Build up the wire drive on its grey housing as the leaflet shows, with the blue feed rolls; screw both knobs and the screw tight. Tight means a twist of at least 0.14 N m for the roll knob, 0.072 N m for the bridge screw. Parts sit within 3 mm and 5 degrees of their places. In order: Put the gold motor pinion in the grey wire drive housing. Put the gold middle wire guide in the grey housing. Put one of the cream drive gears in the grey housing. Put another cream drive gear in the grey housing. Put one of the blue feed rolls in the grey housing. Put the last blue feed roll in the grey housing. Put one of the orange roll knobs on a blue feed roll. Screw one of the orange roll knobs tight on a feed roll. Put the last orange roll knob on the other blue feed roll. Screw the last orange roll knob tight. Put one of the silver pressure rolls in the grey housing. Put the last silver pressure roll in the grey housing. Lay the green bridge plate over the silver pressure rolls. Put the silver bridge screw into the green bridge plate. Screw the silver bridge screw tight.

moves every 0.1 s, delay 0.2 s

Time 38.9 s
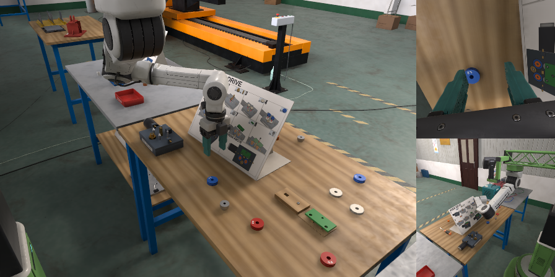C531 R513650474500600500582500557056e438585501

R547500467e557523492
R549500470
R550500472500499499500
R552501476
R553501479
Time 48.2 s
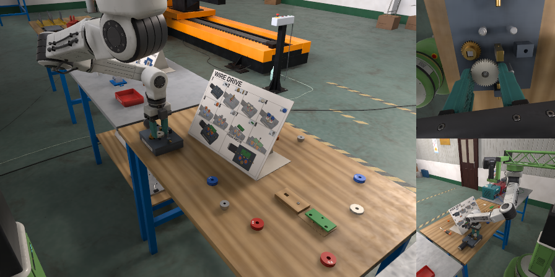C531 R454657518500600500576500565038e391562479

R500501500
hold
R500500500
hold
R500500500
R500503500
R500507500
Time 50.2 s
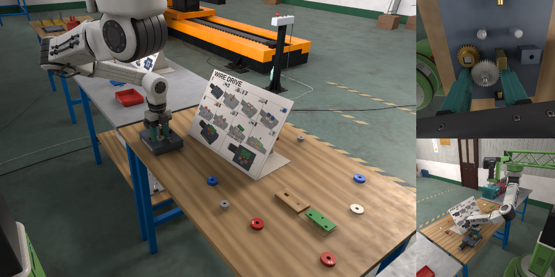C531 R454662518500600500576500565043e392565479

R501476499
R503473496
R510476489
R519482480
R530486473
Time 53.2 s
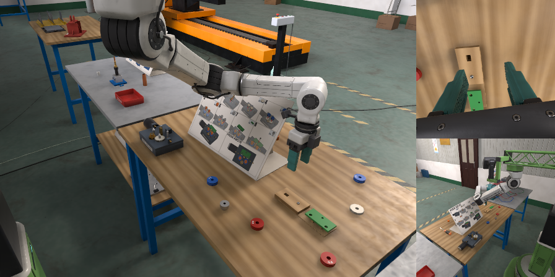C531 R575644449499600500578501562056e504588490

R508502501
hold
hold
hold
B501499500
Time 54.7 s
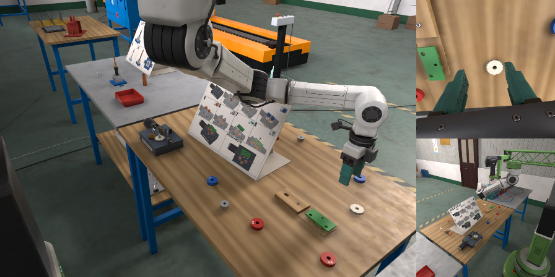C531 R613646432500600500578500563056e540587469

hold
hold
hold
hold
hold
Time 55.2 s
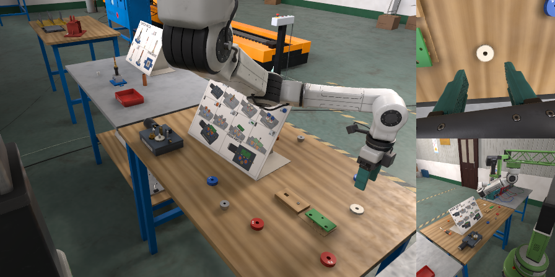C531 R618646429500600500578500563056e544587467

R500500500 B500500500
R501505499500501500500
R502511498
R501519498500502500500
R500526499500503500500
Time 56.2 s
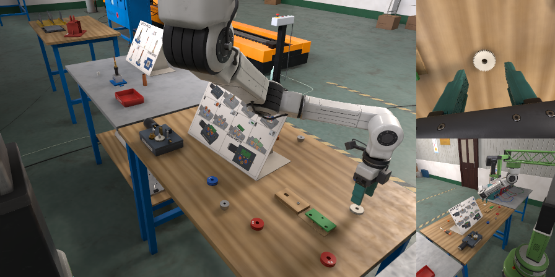C531 R619662428500600500581500558056e544592462

hold
hold
hold
R499504500
R498508501
R497510501499499500500
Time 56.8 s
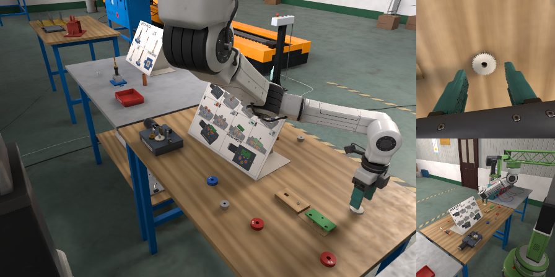C531 R619664428500600500582500558056e544593461

R498510501
R499511501
R499512500
R499510499
R500506499
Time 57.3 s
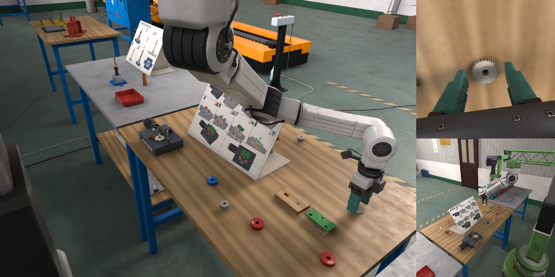C531 R618670429500600499581500559056e543596460

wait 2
R500499500500500500460
R500499500500500500460
R500500500500500500460
hold
R500500500500500500460
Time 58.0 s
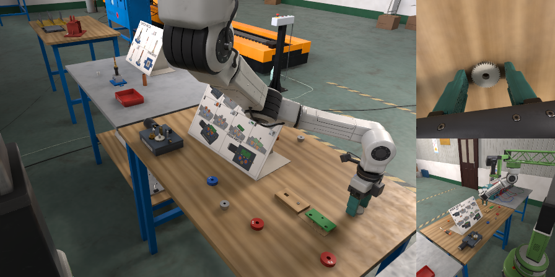C531 R618672429500600499581500559055e543596459

R500499500500500500461
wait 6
R499500500
hold
hold
hold
R499492500e500495505
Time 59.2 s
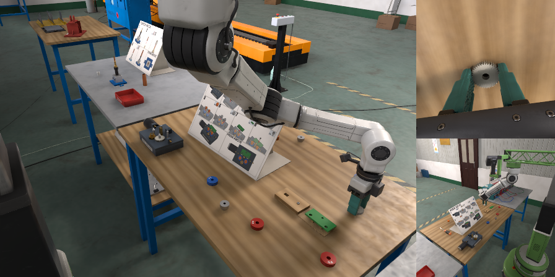C531 R618672429500600499581500559038e542596459

R496484500
R490476503500501500500
R481472505
R469471510500501500500
R459474513
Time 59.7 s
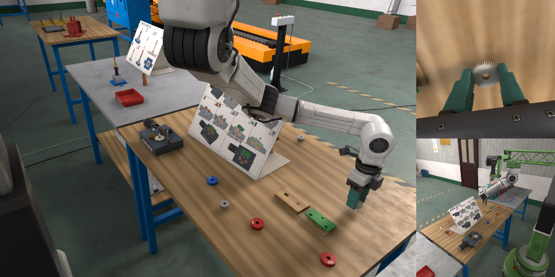C531 R614663430500600500582500558038e538594465

R452479516500501501500e457497523
R450484517500502501500e454496521
R449489518e451496518
R448491518500501501500
R448493519500501501500
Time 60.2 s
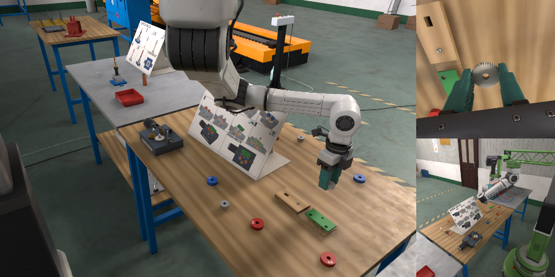C531 R589652439501600500583499556038e515593476

R448495520
R448496522500501501500
R448497523500502501500
R449498523
R450499523499501501500
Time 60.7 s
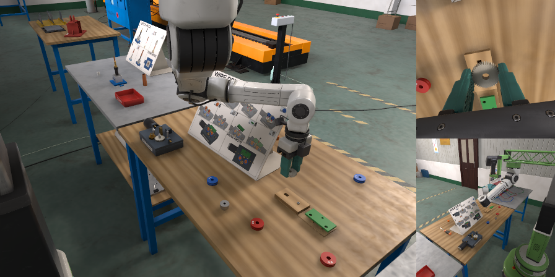C531 R562649450501600500584499554038e485587481

R450500524499501501500
R450500525500501501500
R451500525500502500500
R451499526
R452499527500501500500
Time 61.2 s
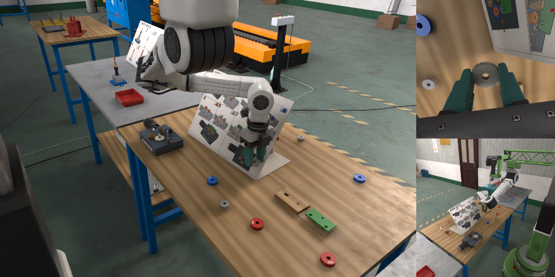C531 R535649463500600500585500552038e455576477

R452500528500501501500
R453500528500501501500
R453500529500501500500
R453500530500501500500
R454500530500501500500e475483478
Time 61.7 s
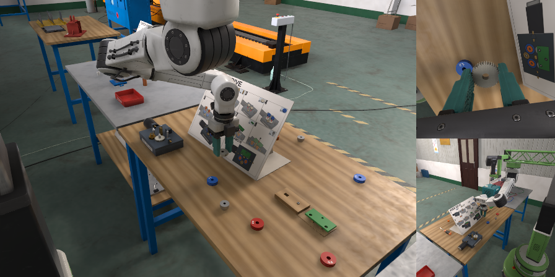C531 R510649479500600500586500550038e433562467

R455500531500501500500e480487480
R455500532500501500500
R455500532500501500500
R456500533501502500500
R456500534
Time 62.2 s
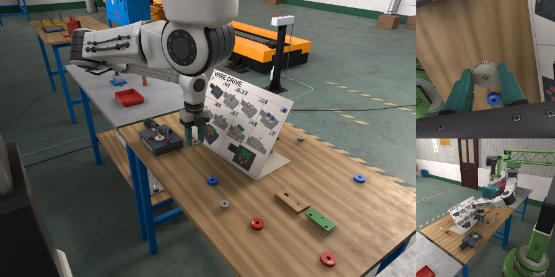C531 R488650494500600499587500549038e424555458

R457500534500501500500
R458500534500501500500
R458501535
R460501535500501501500
R462501534500502501500e507502510
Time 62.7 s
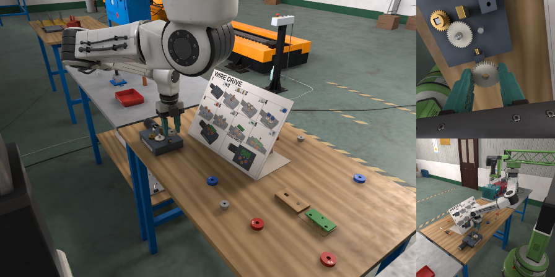C531 R463650515501600500588500547038e421554454

R468502530
R474502524501501500500
R483503516
R489503511
R495502505
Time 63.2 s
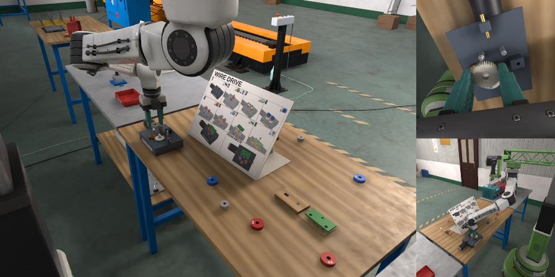C531 R447651529500600500590500545038e424557458

hold
R500500500
R500500500500501500500
hold
R500499500500500500500
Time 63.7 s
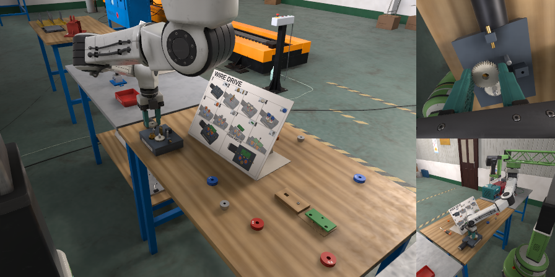C531 R446652530500600500590500544038e425558459

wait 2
R500504500
R500509501
R500511501
R500510501
R501507500
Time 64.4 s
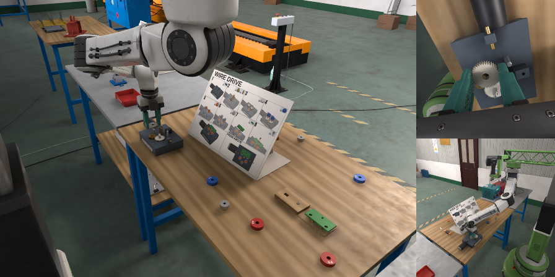C531 R446654531500600500590500544038e426559459

R500505500
R500503500
R500503500
hold
hold
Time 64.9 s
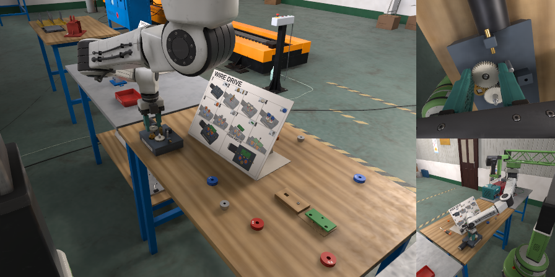C531 R446657531500600500590500544038e427561460

R500498500
R500491500
R500486500e496488500
R500488500
R500492500
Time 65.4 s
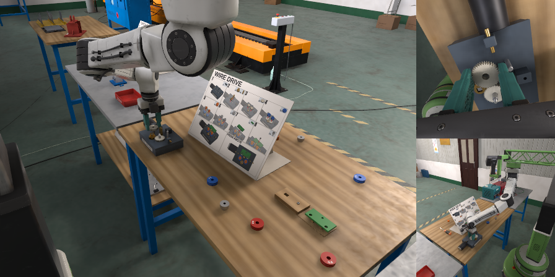C531 R446654531500600500590500544038e426559459

hold
hold
hold
R500503499
R500506499
R500509500
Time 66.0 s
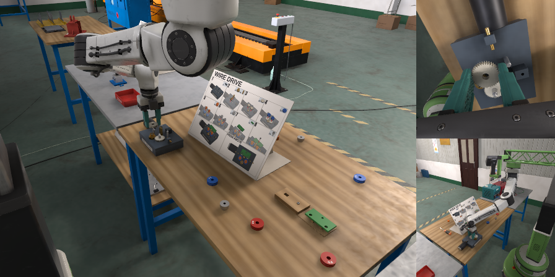C531 R446653531500600500590500544038e426558459

R500509500
R501507500
R500505500
R500503500
R500503500
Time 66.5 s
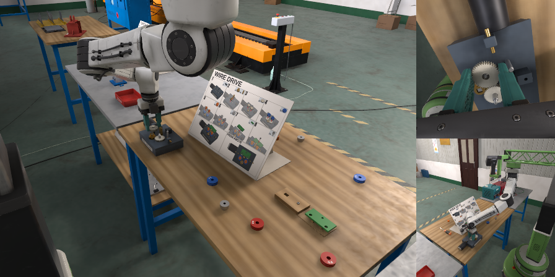C531 R446657531500600500590500544038e427561460

hold
hold
hold
R500503500
R500507500
R500509500
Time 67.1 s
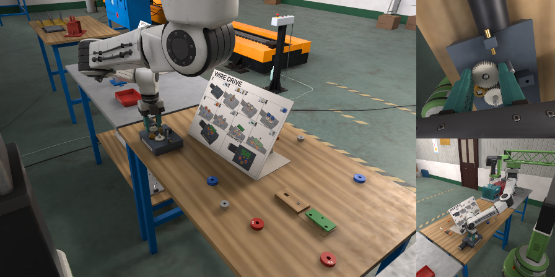C531 R446658531500600500590500544038e427562460

R500508500
R500506500
R500503500500500500514
R500501500500500500505
hold
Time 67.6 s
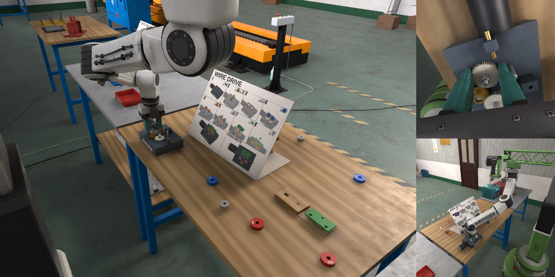C531 R446662531500600500590500544038e428564460

hold
hold
hold
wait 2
R500492499
R500484499
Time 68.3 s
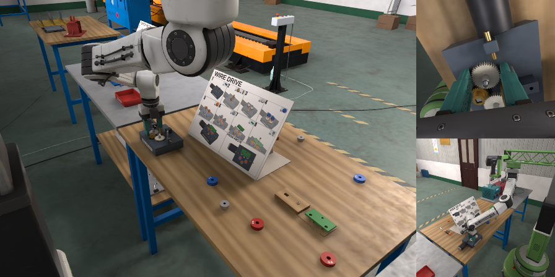C531 R446662531500600500590500544043e428565460

R500478500
R502477498500500500511e493482499
R509481491500499500500
R516488482
R524494473500498500500
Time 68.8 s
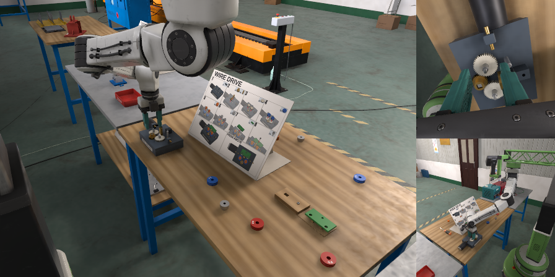C531 R448652529500600500590500544043e425557459

R530496467500497500500
R534498462499497500500e491491489
R536499460499497500500e494492493
R537499460e496495495
R537500460500498499500e497498496
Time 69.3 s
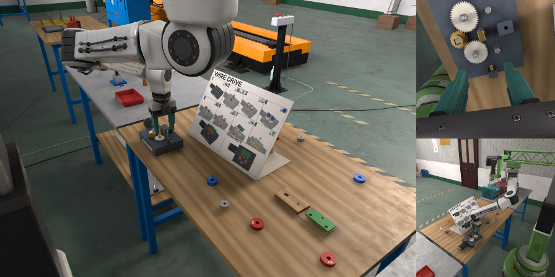C531 R463650511499600500587500549054e420553453

R537500459500497499500e499501498
R537500459500497500500
R537500460499497500500
R537501460499497500500
R537503460500497500500
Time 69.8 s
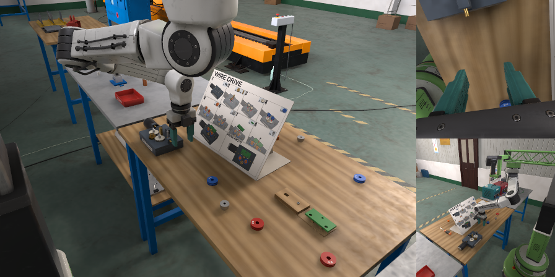C531 R483650489500600500585500553054e419554452

R537505460500497500500
R535509462
R532513465500498500500
R526517472500497500500
R518519480499497500500
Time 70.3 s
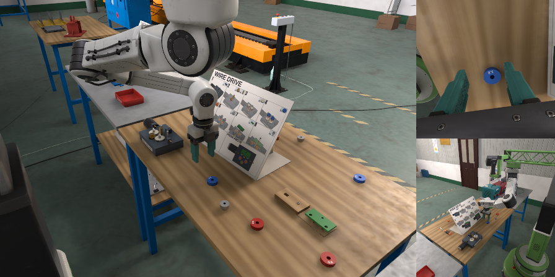C531 R500653470500600500583500556054e424562456

R509518489499498500500
R503515496500499500500
R501508499
Re499504496
R500500500
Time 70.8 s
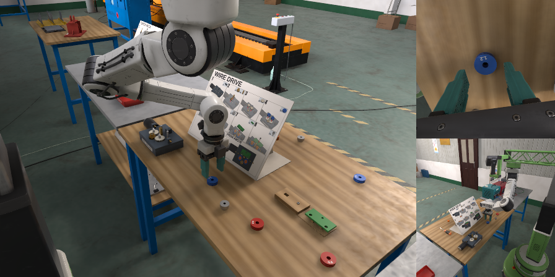C531 R507663463500600500580500560054e430573457

hold
R499501500
R499507500
R499515500
R499518500
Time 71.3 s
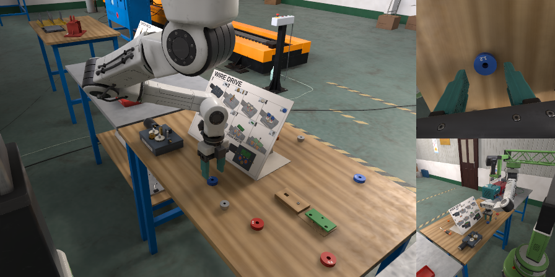C531 R506664463500600500580500560054e430574456

R500517500
R500512500
R500507500
hold
hold
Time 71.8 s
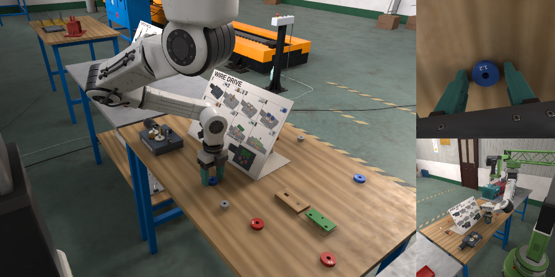C531 R506671463500600500580500560054e431578455

R501500500500499500460
R500500500500499500460
R500500500500500500460
hold
R500499499500500500460
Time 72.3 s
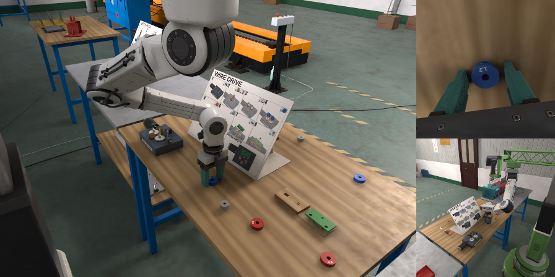C531 R506672463500600500580500560054e431578455

R500499499500500500460
R500500500500500500490
R500500500500500500490
R500499500500500500490
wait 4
R500493500
R499485501
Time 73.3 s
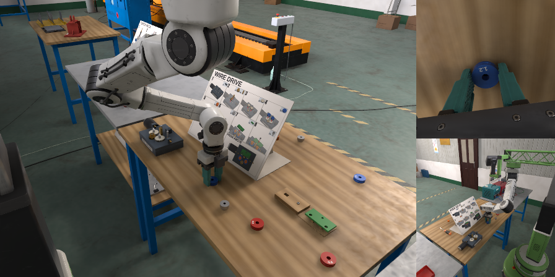C531 R506672463500600500580500560038e431578455

R496475504
R492468509e488480499
R484466517e484473497
R476468525500499500500
R470475531
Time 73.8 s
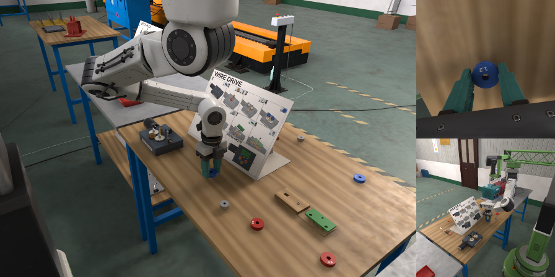C531 R504660466500600500580500560038e427569455

R466482535
R464488538
R463493538
R463497538
R462498538500499500500
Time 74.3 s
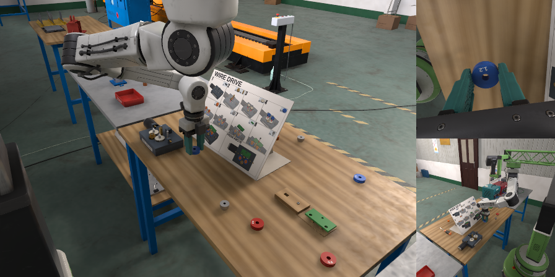C531 R487650484500600500580500561038e419554452

R462499539
R463500538
R465501537
R467501535
R471502530
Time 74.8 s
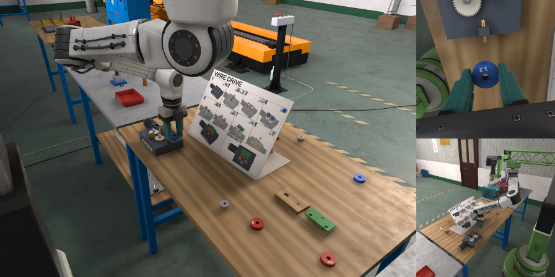C531 R467649505500600500579500561038e418552451

R477502524
R484503517
R490504510500499500500
R495503504
hold
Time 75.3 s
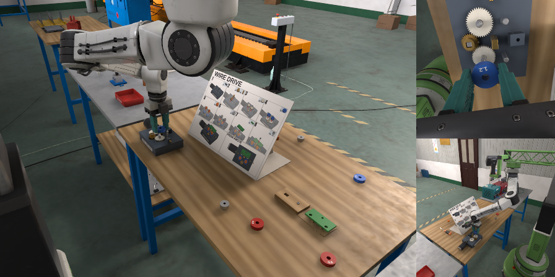C531 R455651518500600500579500561038e420555453

hold
hold
R500504500
R500510500
R501512500
